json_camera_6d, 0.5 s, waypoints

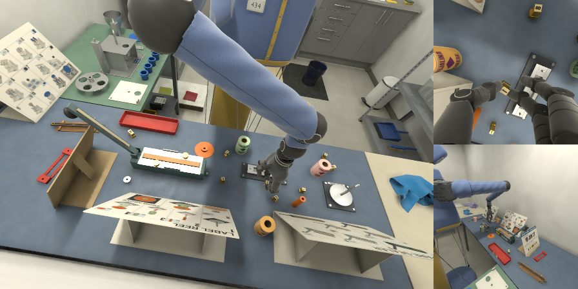R 207 156 817, -12 57 82, -17 -82 55, 21, tips 0 -18 177, 15 39 178, -15 13 177. Base. Camera 825, 11 -56 -82
{"arm": {"position": [0.207, 0.156, 0.817], "rotation": [-0.979, 0.076, -0.191, -0.170, -0.820, 0.546], "gripper": 0.021, "thumb": [0.000, -0.018, 0.177], "index": [0.015, 0.039, 0.178], "middle": [-0.015, 0.013, 0.177]}, "base": [0.000, 0.000, 0.000]}

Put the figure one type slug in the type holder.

{"arm": {"position": [0.179, 0.089, 0.860], "rotation": [-0.903, 0.270, -0.333, -0.409, -0.775, 0.482], "gripper": 0.006, "thumb": [0.000, -0.013, 0.175], "index": [0.015, 0.039, 0.178], "middle": [-0.015, 0.006, 0.174]}, "base": [0.000, 0.000, 0.000]}
